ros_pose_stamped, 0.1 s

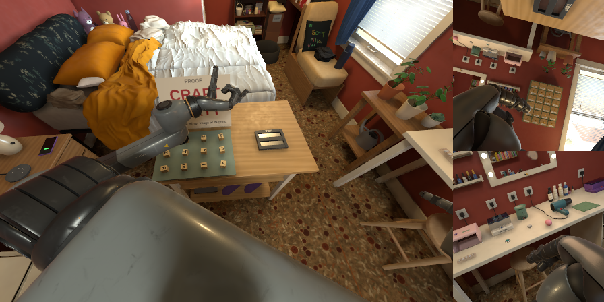R 420 -409 1079, 76 -4 -65, -11 -99 -6, 96, tips 17 -13 122, 29 106 123, 6 107 125, -18 107 121. L 512 222 1163, 90 -8 44, -15 88 46, 71, tips 17 13 122, 29 -105 124, 6 -44 75, -13 -40 67. Base. Head 27 58. Camera 112 32 1448, 48 25 -84, 46 -89 0
right_pose: {position: {x: 0.4199, y: -0.4094, z: 1.0795}, orientation: {x: -0.907, y: 0.060, z: -0.417, w: 0.005}}
right_gripper: {position: 0.0960}
right_thumb: {thumb_x: 0.0168, thumb_y: -0.0127, thumb_z: 0.1219}
right_index: {index_x: 0.0291, index_y: 0.1060, index_z: 0.1235}
right_middle: {middle_x: 0.0056, middle_y: 0.1070, middle_z: 0.1246}
right_ring: {ring_x: -0.0180, ring_y: 0.1068, ring_z: 0.1211}
left_pose: {position: {x: 0.5125, y: 0.2219, z: 1.1627}, orientation: {x: 0.161, y: 0.505, z: 0.186, w: 0.827}}
left_gripper: {position: 0.0709}
left_thumb: {thumb_x: 0.0169, thumb_y: 0.0130, thumb_z: 0.1218}
left_index: {index_x: 0.0290, index_y: -0.1049, index_z: 0.1235}
left_middle: {middle_x: 0.0056, middle_y: -0.0439, middle_z: 0.0751}
left_ring: {ring_x: -0.0131, ring_y: -0.0398, ring_z: 0.0668}
base: {forward: 0.0000, left: 0.0000, turn_left: 0.000}
head: {pan: 0.479, tilt: 1.004}

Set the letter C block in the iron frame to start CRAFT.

right_pose: {position: {x: 0.4198, y: -0.4094, z: 1.0796}, orientation: {x: -0.907, y: 0.060, z: -0.417, w: 0.005}}
left_pose: {position: {x: 0.5221, y: 0.2472, z: 1.1037}, orientation: {x: -0.099, y: 0.694, z: 0.040, w: 0.712}}
left_gripper: {position: 0.0706}
left_thumb: {thumb_x: 0.0168, thumb_y: 0.0126, thumb_z: 0.1220}
left_index: {index_x: 0.0291, index_y: -0.1050, index_z: 0.1235}
left_middle: {middle_x: 0.0056, middle_y: -0.0434, middle_z: 0.0751}
left_ring: {ring_x: -0.0130, ring_y: -0.0398, ring_z: 0.0667}
